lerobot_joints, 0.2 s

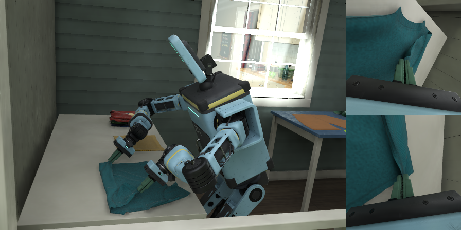R joints 94 44 -94 120 23 -73 -5, 532 -163 835, 68 5 -73, 73 4 68, 3. L joints 93 48 -101 139 16 -92 11, 430 188 846, 69 6 -72, 72 6 69, 2. Torso joints 413. Base. Camera 654 1421 1514, -26 -93 -26, -97 24 8
{"right_j1.pos": 93.8, "right_j2.pos": 44.3, "right_j3.pos": -94.1, "right_j4.pos": 119.8, "right_j5.pos": 23.1, "right_j6.pos": -72.5, "right_j7.pos": -5.5, "right_grip.pos": 3, "left_j1.pos": 93.4, "left_j2.pos": 48.0, "left_j3.pos": -101.5, "left_j4.pos": 139.1, "left_j5.pos": 15.7, "left_j6.pos": -92.0, "left_j7.pos": 10.8, "left_grip.pos": 2, "t1.pos": 413.1, "forward.pos": 0.0, "left.pos": 0.0, "turn_left.pos": 0.0}

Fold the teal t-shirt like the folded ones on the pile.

{"right_j1.pos": 92.3, "right_j2.pos": 44.8, "right_j3.pos": -94.8, "right_j4.pos": 121.3, "right_j5.pos": 18.9, "right_j6.pos": -72.9, "right_j7.pos": -3.6, "right_grip.pos": 5, "left_j1.pos": 90.6, "left_j2.pos": 47.6, "left_j3.pos": -103.8, "left_j4.pos": 139.9, "left_j5.pos": 9.8, "left_j6.pos": -93.4, "left_j7.pos": 12.7, "left_grip.pos": 0, "t1.pos": 413.1, "forward.pos": 0.1, "left.pos": 0.0, "turn_left.pos": 0.0}
